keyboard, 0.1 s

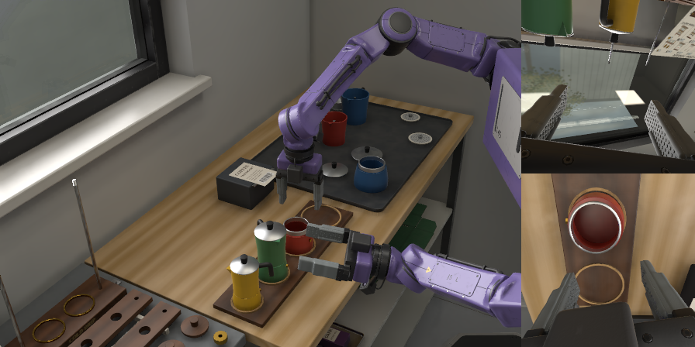R 56 832 1225, 0 100 2, -94 0 35, 77. L 59 760 955, -97 -14 20, -21 0 -98, 94. Camera 940, -2 52 85, 100 5 0

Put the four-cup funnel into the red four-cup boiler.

R> d6 r3 w26 q1 l1
